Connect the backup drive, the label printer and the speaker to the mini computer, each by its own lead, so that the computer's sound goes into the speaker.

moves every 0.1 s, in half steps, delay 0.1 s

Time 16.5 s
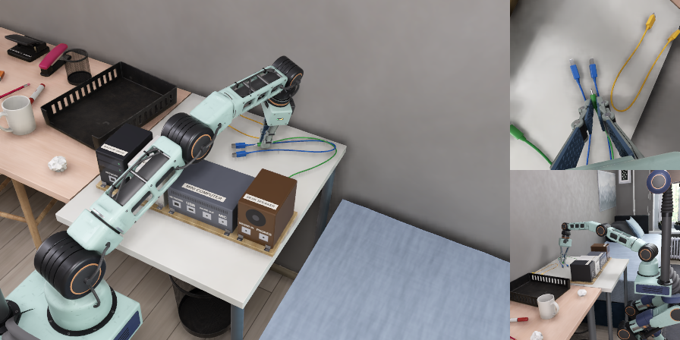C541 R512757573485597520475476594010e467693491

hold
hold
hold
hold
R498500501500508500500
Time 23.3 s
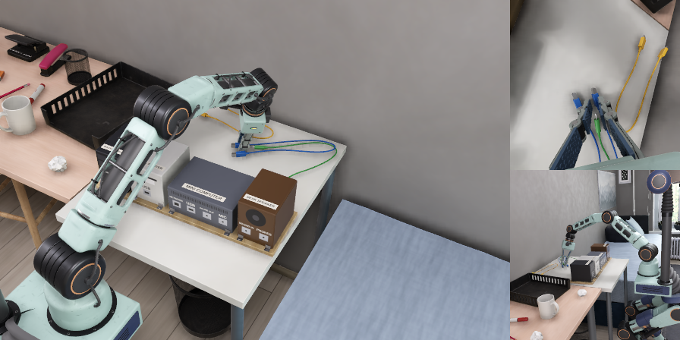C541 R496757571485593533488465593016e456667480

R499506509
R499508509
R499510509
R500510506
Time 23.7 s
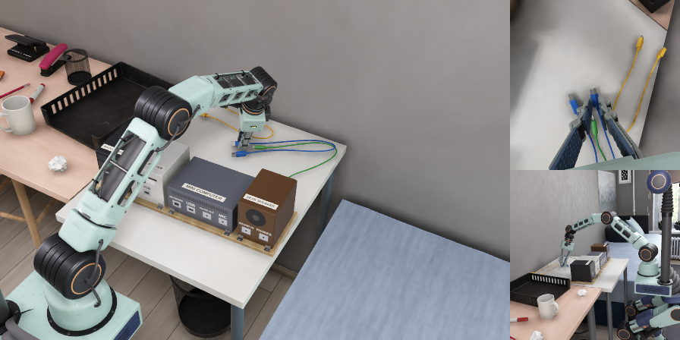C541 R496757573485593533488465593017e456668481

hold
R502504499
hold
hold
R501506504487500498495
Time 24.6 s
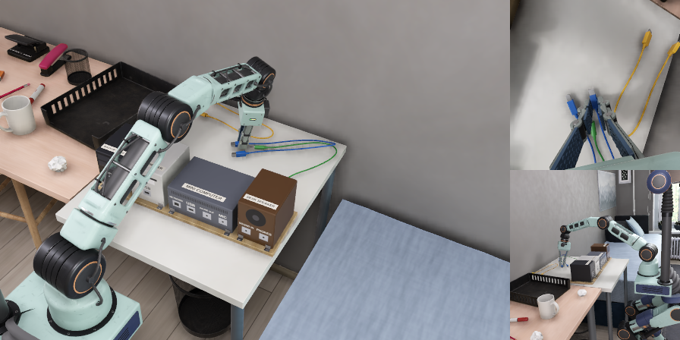C541 R496759575487598515487483598013e456683493

R500516508479500498500
R500516506487500498500
hold
R501508502
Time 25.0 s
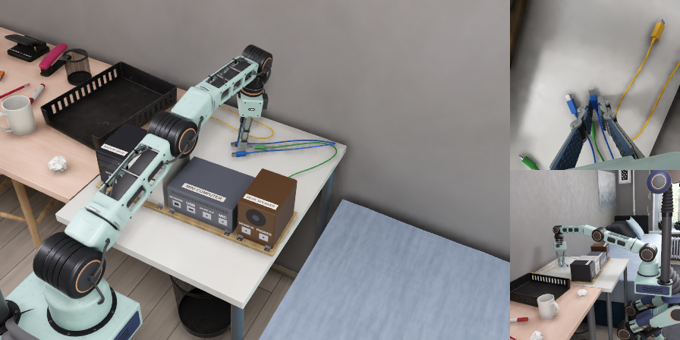C541 R495759576489599501487497599013e457699500

R499500496
R493498483498500501496
R486500475494500500509
R490508487
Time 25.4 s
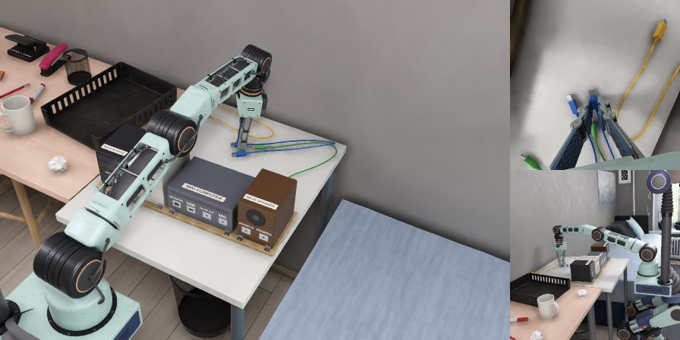C541 R495759574489599501487498599013e456694499

R495516504
R499522509
R499524511
R499524511
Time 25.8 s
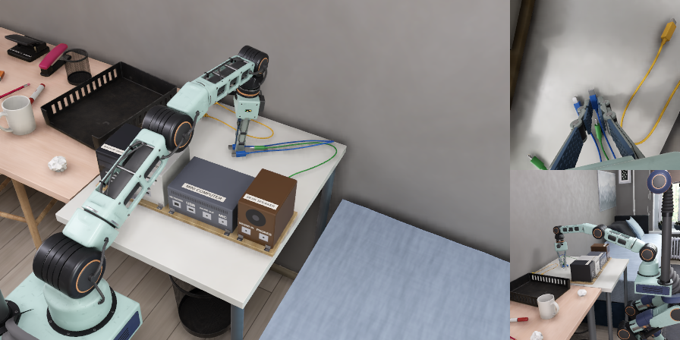C541 R493759572490599498487501599014e455692499

hold
hold
R499510511501500502490
R497496509501502502500
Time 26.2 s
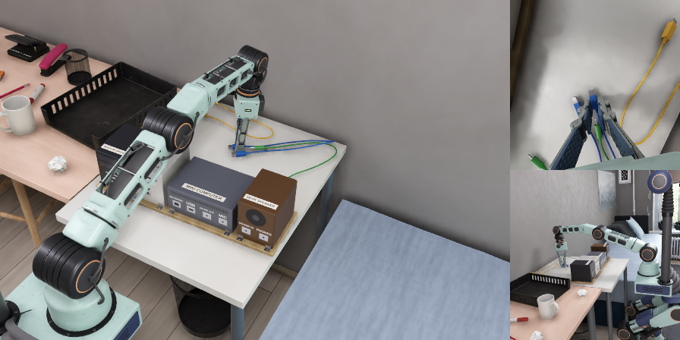C541 R493759573490599498487501599013e455694499

R490474501503506501500
R482452489502510499500
R472438477500518500500
R459436469498524501500
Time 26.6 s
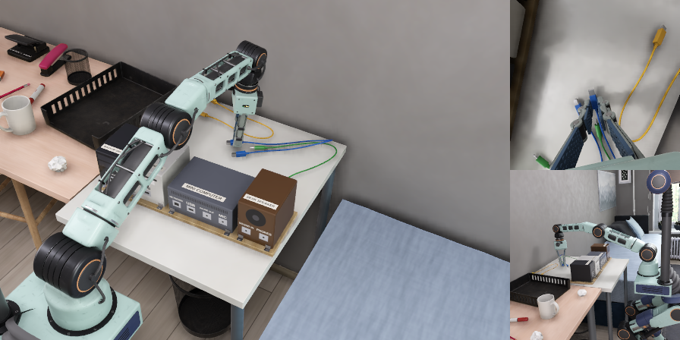C541 R490753572490599500493500600013e452683496

R446430460500532500500
R436430455500538500500
R432434450498542501500
R429434447498544501500
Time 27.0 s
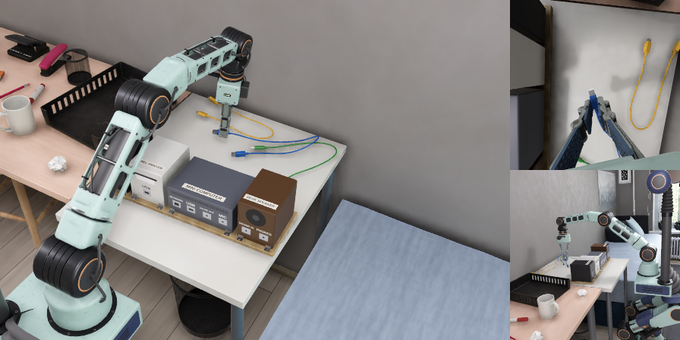C541 R481740565490599502514499599012e443665487

R431434448499542503500
R429434447499542503500
R429440447498542501500
R425448448496542501500
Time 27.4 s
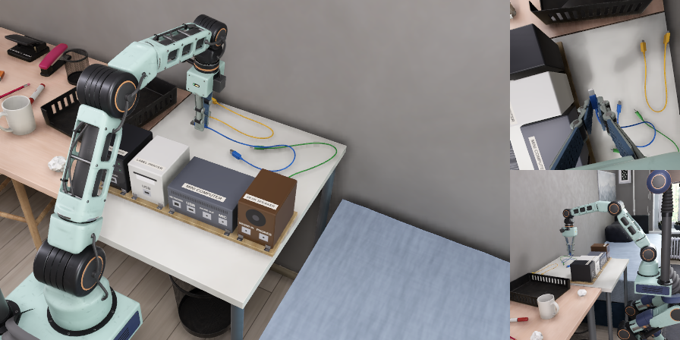C541 R464724551491599506549499587012e427646467

R423460447497544503500
R420472443499544503500
R414482441499542503500
R413492441498542501500
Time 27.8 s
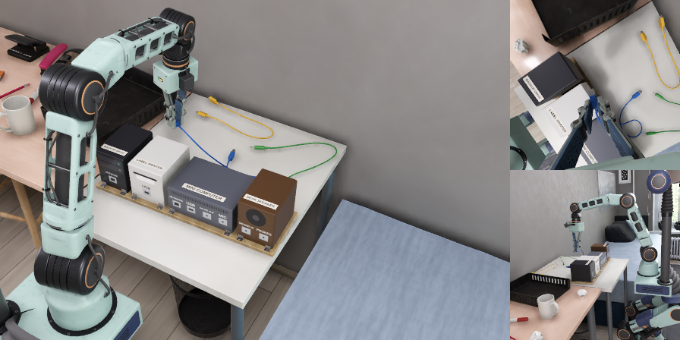C541 R447716539493599509574499567012e418638449

R409498443498544501500
R406500441498544501500
R409500443499542503500
R409500443499542503500
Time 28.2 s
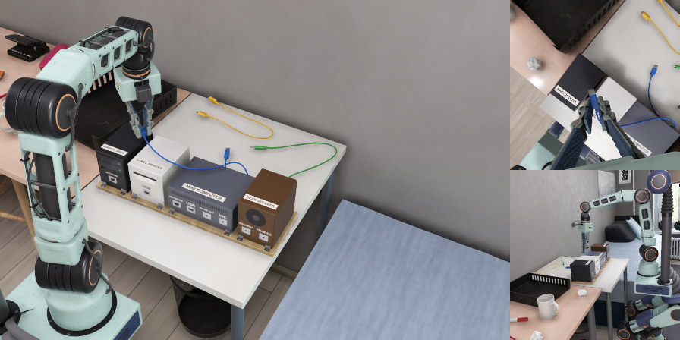C541 R430715528496599510590499543012e413635435

R411502444499542503500
R414508447499544503500
R425522454497544503500e502502460
R440536462499544503500
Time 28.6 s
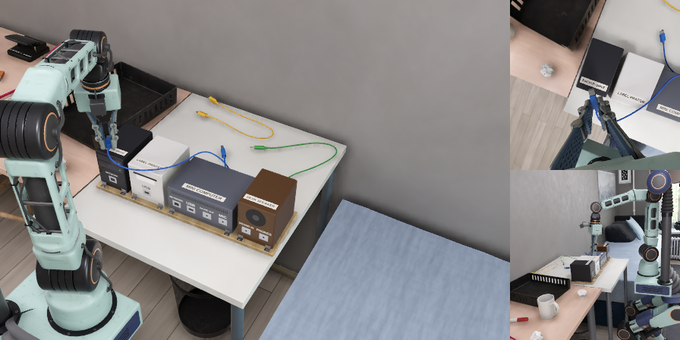C541 R409716514500599511600499509012e412635418

R459558475499544503500
R472576484498544501500
R487586493498540501500e504498526
R498588501501536502500e506498534
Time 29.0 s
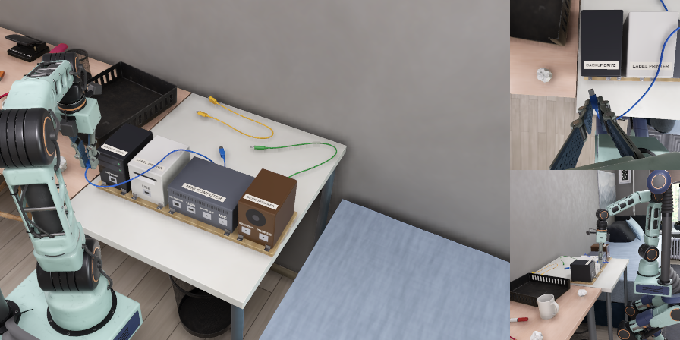C541 R401728509503599510598499480012e411635417

R503578503501528502500e503498537
R506562505500520500500e500498534
R506540506502514499500e500498525
R506524506e501500516
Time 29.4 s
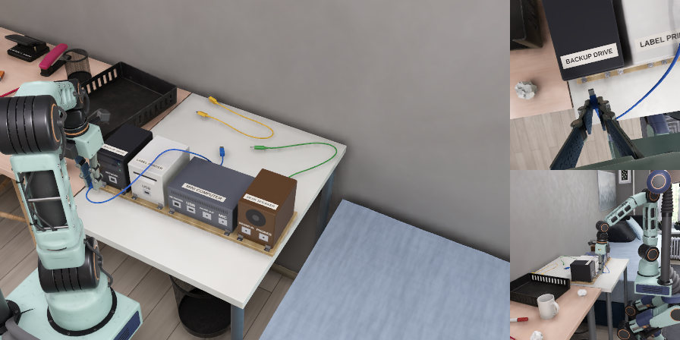C541 R401746509505600509591500459012e412634427

R503510503
R503504501500500500500
R500500500
hold
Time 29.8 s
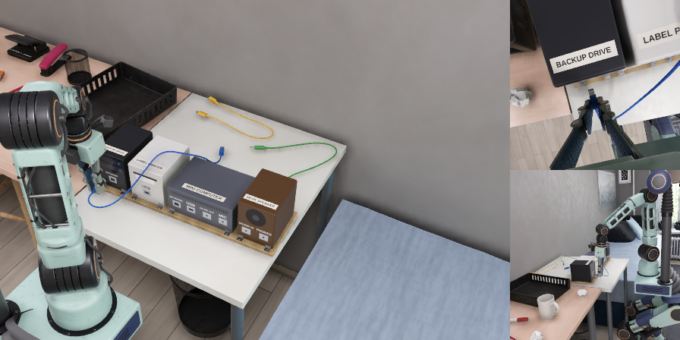C541 R402748510505599510590500457012e412634428

hold
R501500502502500506500
R506500505506500513500
R508500504509500514500
R509498503
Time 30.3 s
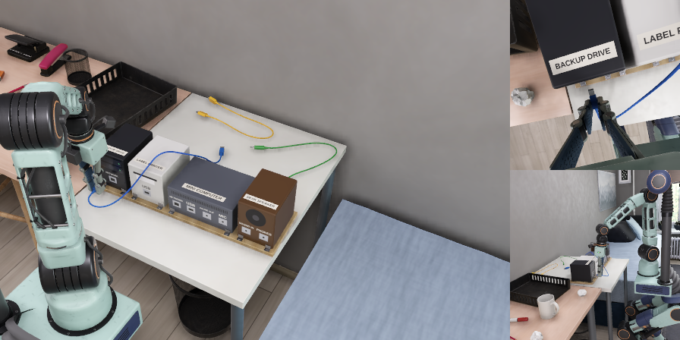C541 R403748511499599512590506457012e413634425

R509500503
R510500505
R508500504
R508500504
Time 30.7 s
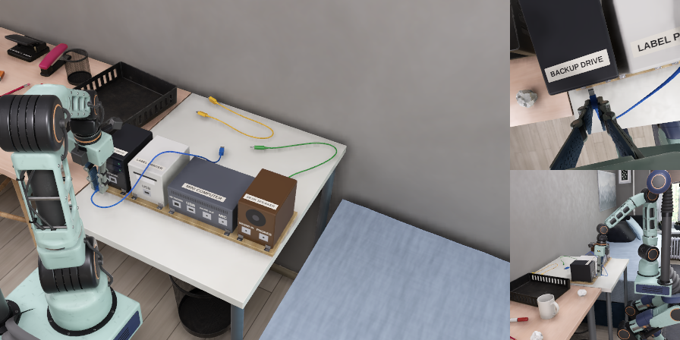C541 R404748511497599513590509457012e413634426

R509502503
R509502503
R508502504
R506502505
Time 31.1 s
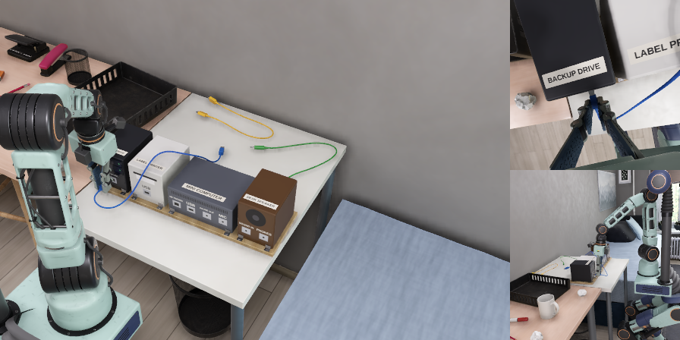C541 R406748512497599513590509457012e413634427

R503504503
R501504504
R501506504
R501506504
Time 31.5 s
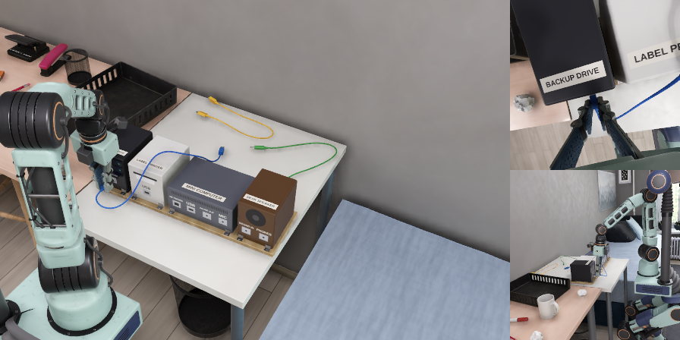C541 R407749513497599513590508457012e412634428

R503506503
R503506503
R504506505
R500500500
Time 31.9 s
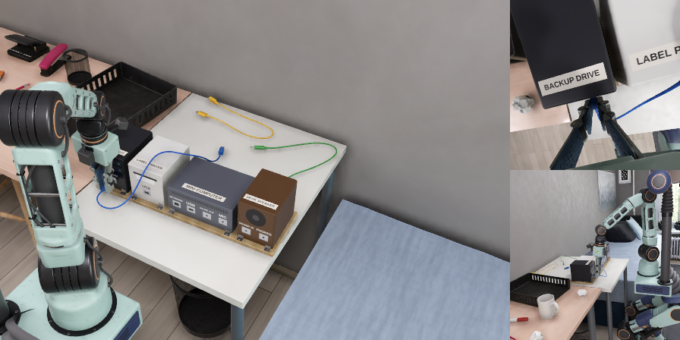C541 R407750513497599514590509457012e412634429

hold
hold
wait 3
R503500503
R504500507
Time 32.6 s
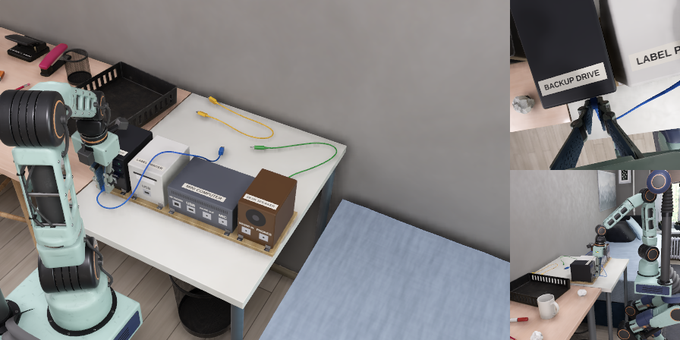C541 R407750514497599513590508457012e412634429

R505500511
R509500516500500500500
R510500520
R513502521
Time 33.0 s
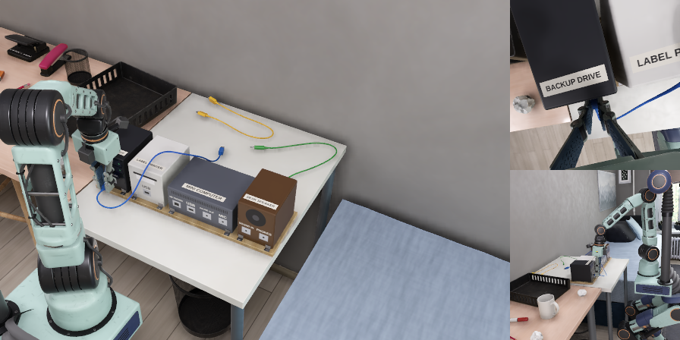C541 R407749514496599512590508458012e412634431

R514504525
R515504527
R515504529
hold
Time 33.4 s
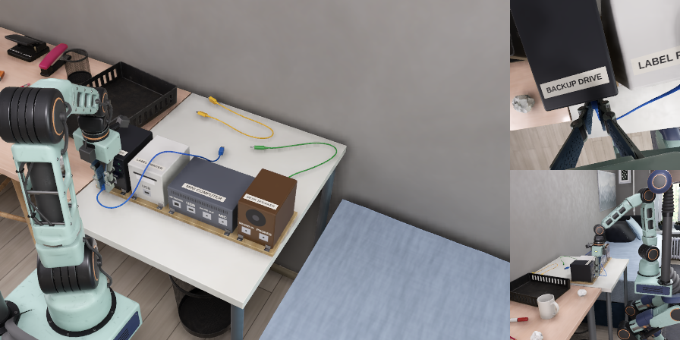C541 R407749514496599510590508458012e412635432

hold
R510504520508502493500
R507504515510502486500
R505504515506502486500
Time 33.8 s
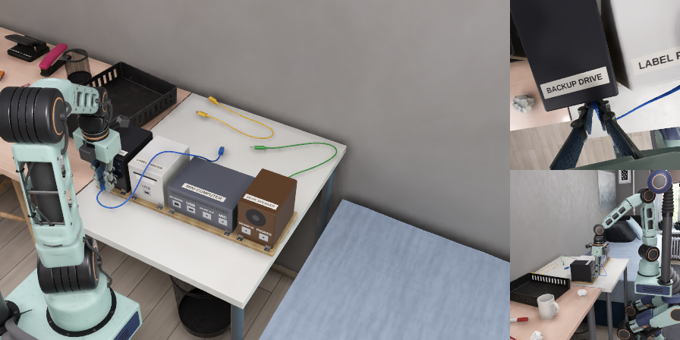C541 R407749514499599511590506458012e412635430

R507500515501500491500
R505500509501500496500
hold
hold
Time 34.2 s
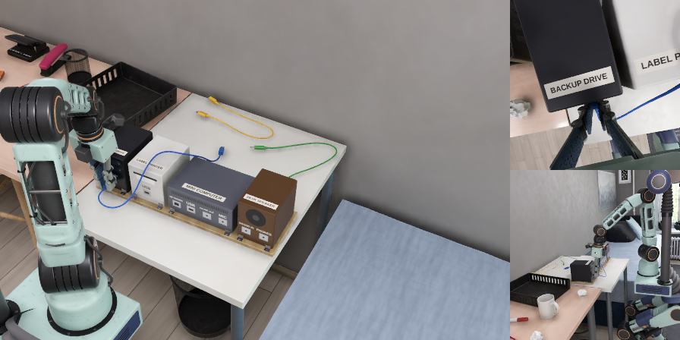C541 R408750515505599512590501457012e412635431

R505500509
R504500511501500497500
R504500513
R506500513
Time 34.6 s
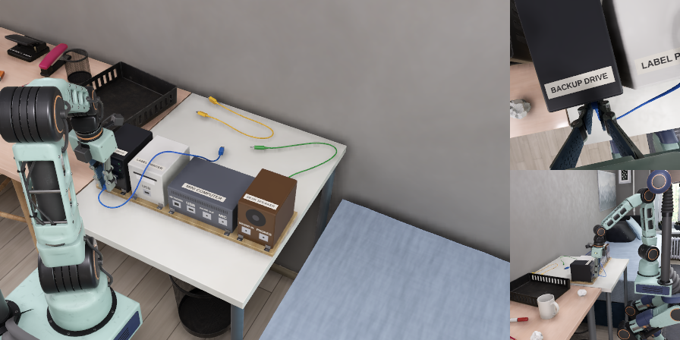C541 R408750515505599511590500457012e411635432

hold
R506500513
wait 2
R507500517
R508500518
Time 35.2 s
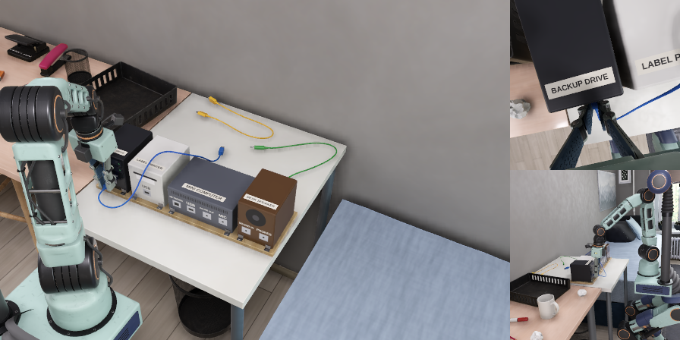C541 R408749515505599511591500458012e411635432

hold
R504498513504500499500
hold
hold
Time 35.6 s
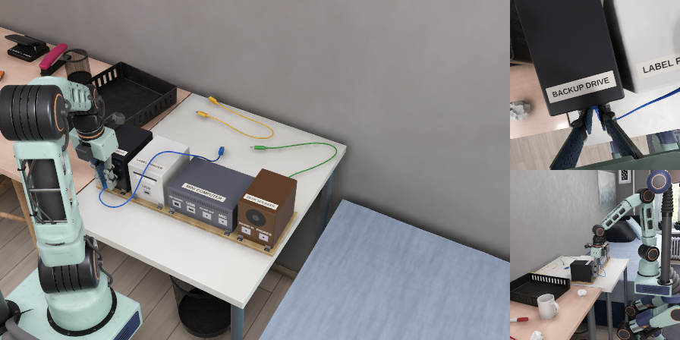C541 R408749516505599511590500457012e411635433

R504500513
R507498515
hold
hold
R502500506
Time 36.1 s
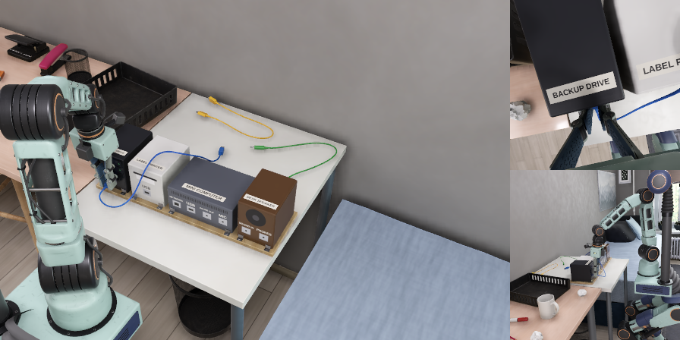C541 R408749516505599511591500458012e411635434

R497500499
R497500497
hold
hold
R500500500500500500500
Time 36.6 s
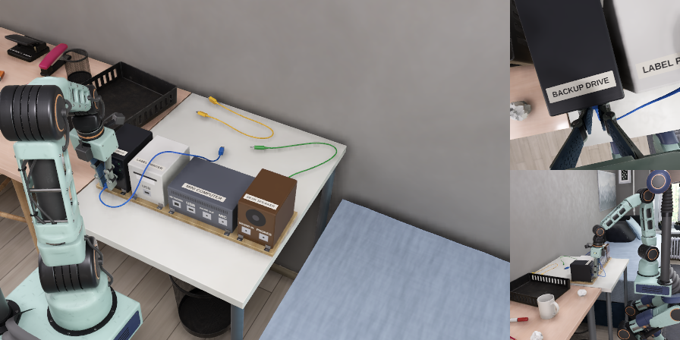C541 R408750516505599512590501457012e411635433

hold
hold
hold
R499500498500500500515
hold
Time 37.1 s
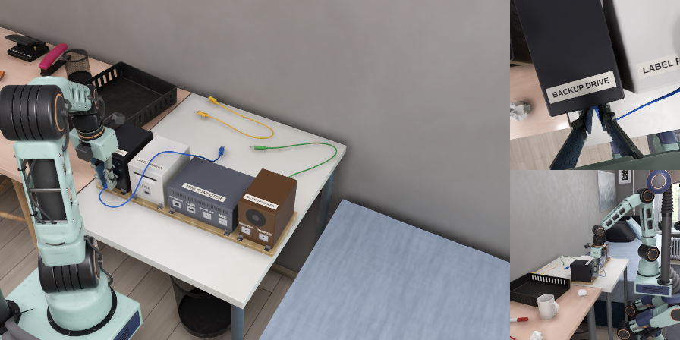C541 R408750516505599511590501457012e411635433

hold
hold
hold
hold
R496488495502500499500
